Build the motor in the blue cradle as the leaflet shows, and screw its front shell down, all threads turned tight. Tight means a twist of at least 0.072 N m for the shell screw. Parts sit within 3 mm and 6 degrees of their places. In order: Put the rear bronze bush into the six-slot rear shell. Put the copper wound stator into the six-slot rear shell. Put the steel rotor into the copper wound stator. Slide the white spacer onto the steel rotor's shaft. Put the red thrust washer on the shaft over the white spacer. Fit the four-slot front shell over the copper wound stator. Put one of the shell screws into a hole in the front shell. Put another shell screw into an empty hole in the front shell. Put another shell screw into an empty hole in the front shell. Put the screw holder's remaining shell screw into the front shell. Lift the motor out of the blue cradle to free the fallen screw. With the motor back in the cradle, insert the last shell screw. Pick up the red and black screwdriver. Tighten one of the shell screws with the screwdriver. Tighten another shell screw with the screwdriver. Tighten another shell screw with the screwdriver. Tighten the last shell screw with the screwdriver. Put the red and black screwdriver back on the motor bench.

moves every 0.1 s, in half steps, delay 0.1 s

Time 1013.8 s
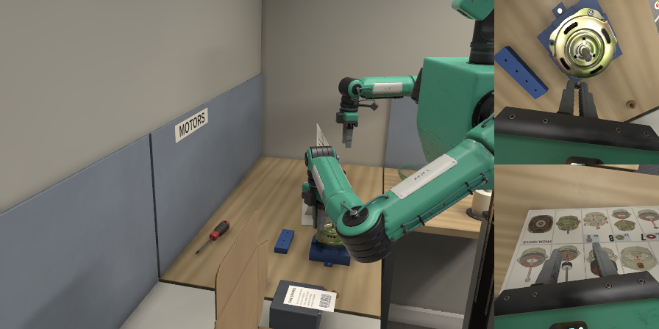C519 R598629674501600500499500400050e688575699 L555660560504600501548499413008e563616467

L501510496505500494500
L501510497504500492500
L501510497504500492500
L501508497505500494500
L501508497505500494500
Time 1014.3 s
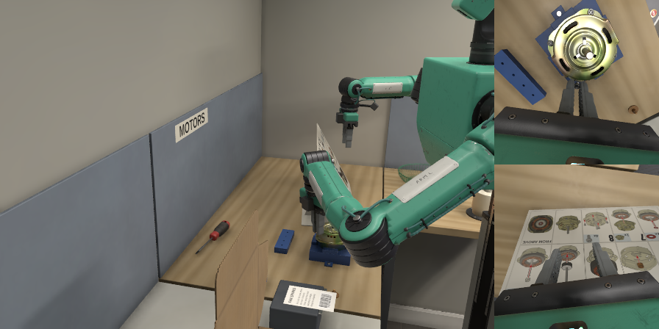C519 R598629674501600500499500400050e688575699 L555663560510599504548499412008e564617466

L501508497504500492500
L501510497
L501510497501500497500
L504510499
L504510499501500502500
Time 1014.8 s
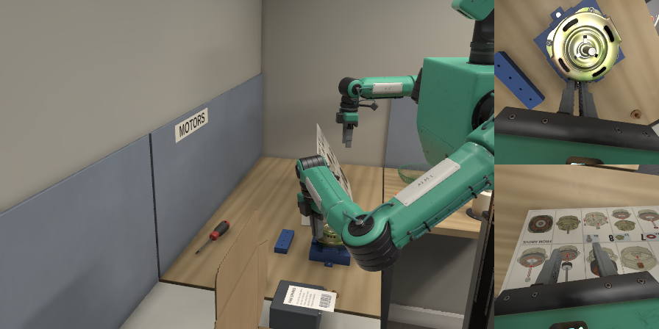C519 R598629674501600500499500400050e688575699 L555666559515599507548499412008e566619465

L504508499497500509500
L501506497491500518500
L502504499491500518500
L502504499495500510500
L501498497500500500500
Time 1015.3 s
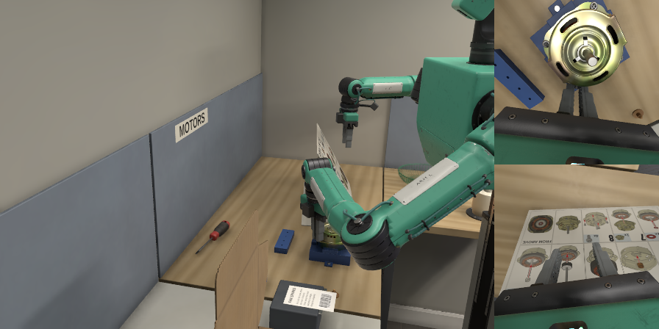C519 R599629675501600500499500400050e688575699 L555668560504600502548499412008e565619467

L501496497
L501496497500500500500
hold
hold
hold
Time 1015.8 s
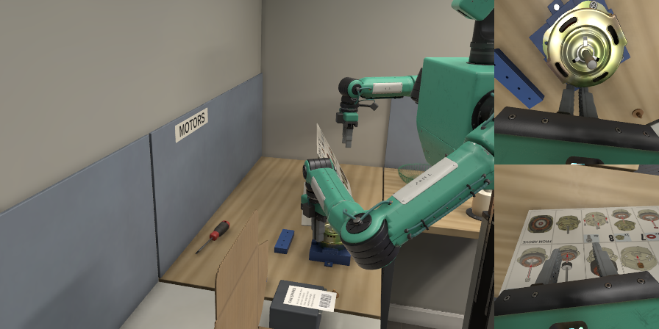C519 R598629675501600500499500400050e688575699 L555668559505600502548499413008e565619467

hold
L504498499500500500506
hold
hold
hold
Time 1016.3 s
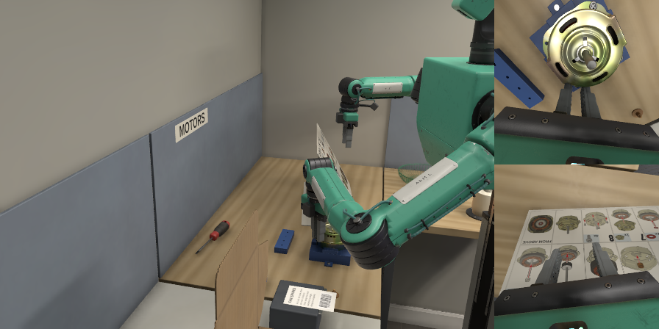C519 R598629674501600500499500400050e688575699 L555668559505600502548499413014e565619467

L501494497
L502466499
L502442506500508500506
L504456526505542488500
L509484548507578475500
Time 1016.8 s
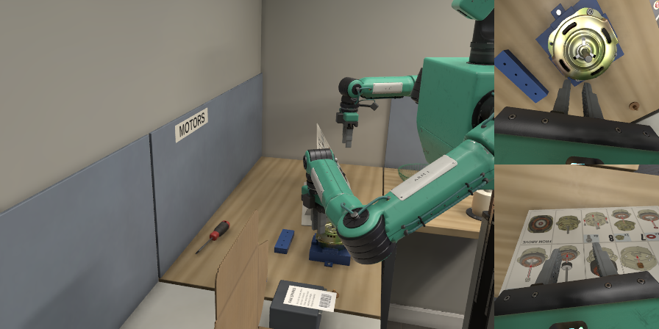C519 R598629674501600500499500400050e688575699 L556660561506600502542499409020e563616467

L509500560503598470500
L509506562500606466500
L509508560494608466500e476446629
L507508555488602470500e477422641
L501514537490574480500e493442611
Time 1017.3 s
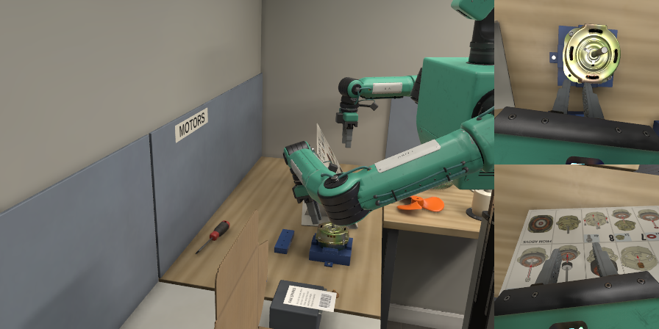C519 R598629675501600500499500400050e688575699 L557662577531593481451499413020e557606492

L500520519494544489500e507480569
L499514504499520496500
hold
hold
hold
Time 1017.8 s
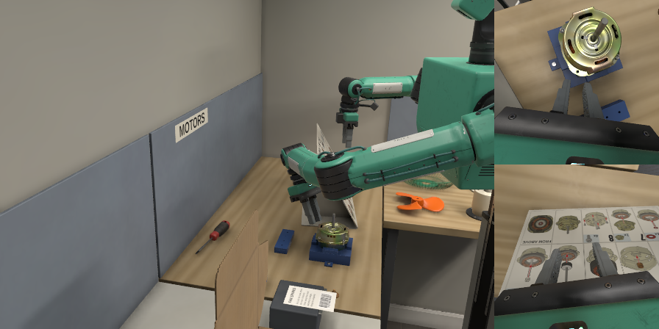C519 R598629674501600500499500400050e688575699 L557665581530590468428500431020e556599509

hold
L504498499500500500500
L504502499503514501493
L506508498508538506500
L508512498511550507500
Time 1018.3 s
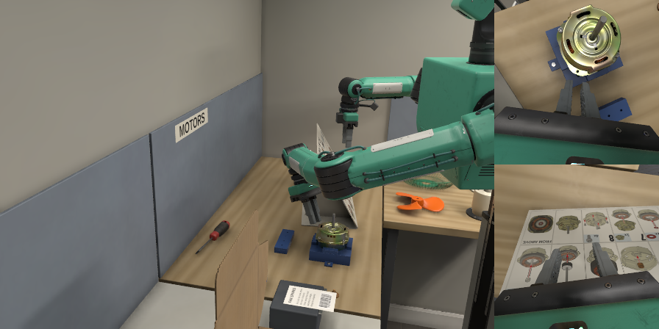C519 R598629675501600500499500400050e688576699 L557666582527591467422500437013e556599509

L509514495508544506500
L507516496506530505500
L505516494
L504516492
L504512492
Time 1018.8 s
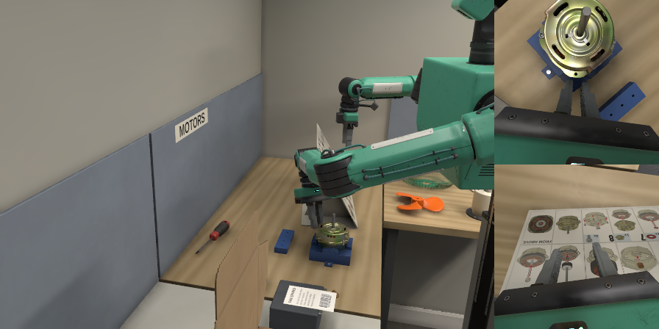C519 R598629675501600500499500400050e688575699 L559670581514593466408500462013e556598509

L503506495
L503502497
hold
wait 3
L503500497
L505502494
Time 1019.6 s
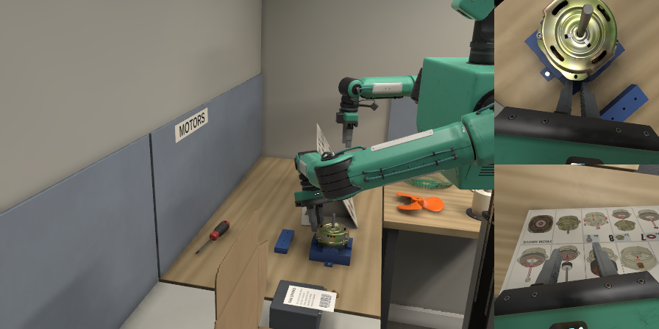C519 R598629675501600500499500400050e688575699 L559672580514593467408500461013e556599508

L504504492
L504506492
L503506495
L503504497
L503504497
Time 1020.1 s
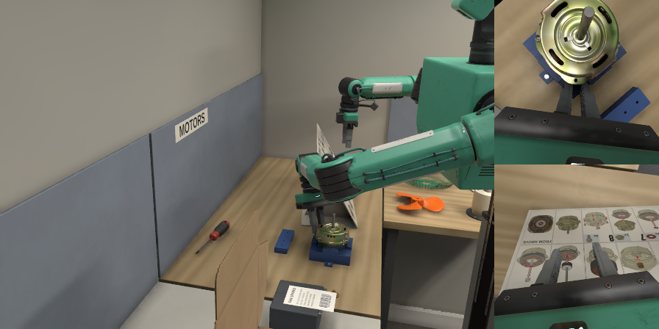C519 R598629674501600500499500400050e688575699 L560674579514593467408500461013e556600507

hold
L501502497
hold
L503500497
L503500497
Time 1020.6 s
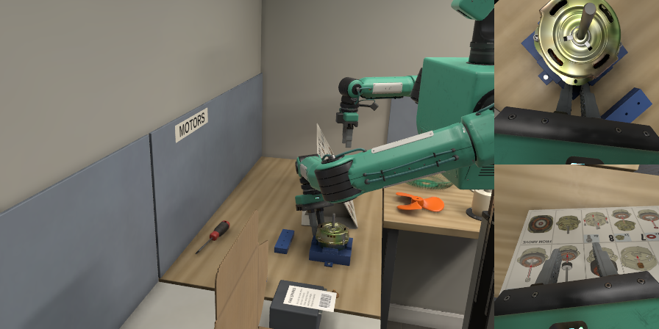C519 R598629675501600500499500400050e688575699 L560675579514593467408500461013e556600507

L503502497
hold
L501498497
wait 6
L501498497502500499494
hold
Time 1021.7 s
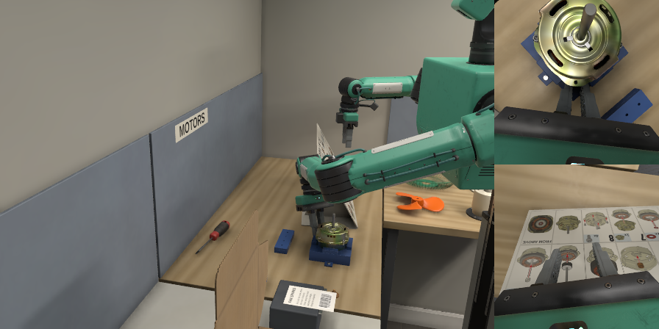C519 R598629675501600500499500400050e688575699 L560675579514593467408500461010e556600507

hold
hold
hold
hold
L502502499
hold
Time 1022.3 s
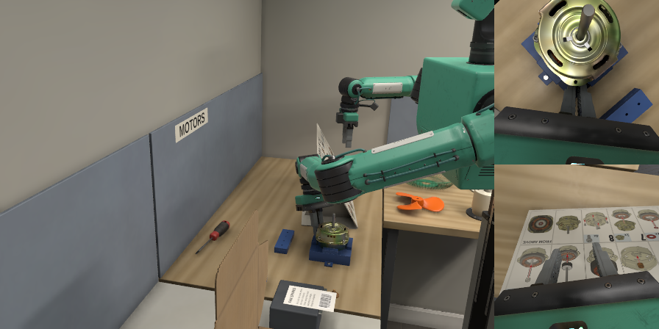C519 R598629675501600500499500400050e688575699 L560675579514593467408500461005e556600507

L501500502
L501500504
hold
L503498501
hold
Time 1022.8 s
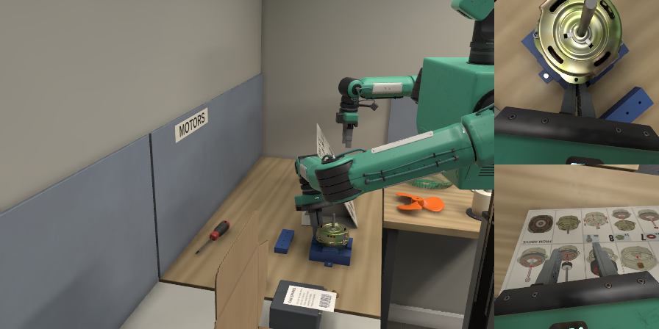C519 R598629675501600500499500400050e688575699 L559675580514593467408500461004e557600508

hold
hold
L498498501515500508510
L497498503527500512500
L500498500519500509500
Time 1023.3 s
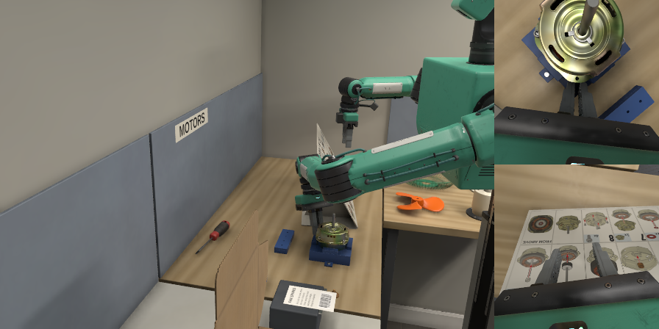C519 R598629675501600499499499400050e688575699 L559675580512595471408500461015e556600506

L502498499
hold
hold
hold
hold
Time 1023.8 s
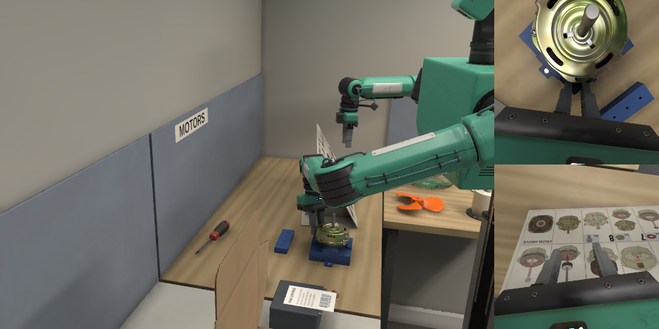C519 R598629675501600499499500400050e688576699 L559675581508597479408500461014e555600501

hold
hold
R501472496 L501490502
R498448492500502500540 L497476505
R489438478500506500540e471498513 L499448504
